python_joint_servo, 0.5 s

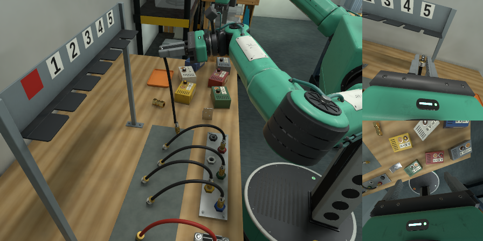R joints 118 25 -94 90 -65 98 -114, 572 -75 1115, 0 0 -100, 0 -100 0, 110. L joints 116 56 -104 124 27 -85 92, 652 313 1147, 92 33 -20, 34 -94 2, 18. Torso joints 535. Camera 379 922 1450, 25 -72 -64, -93 -35 4
right.servo_j([2.053, 0.434, -1.638, 1.563, -1.134, 1.710, -1.997])
right.gripper.move(0.110)
left.servo_j([2.027, 0.984, -1.822, 2.166, 0.472, -1.491, 1.605])
left.gripper.move(0.018)
torso.move(0.535)

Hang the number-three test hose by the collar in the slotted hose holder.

left.servo_j([2.052, 1.246, -1.790, 2.147, 0.306, -1.123, 1.449])
left.gripper.move(0.000)
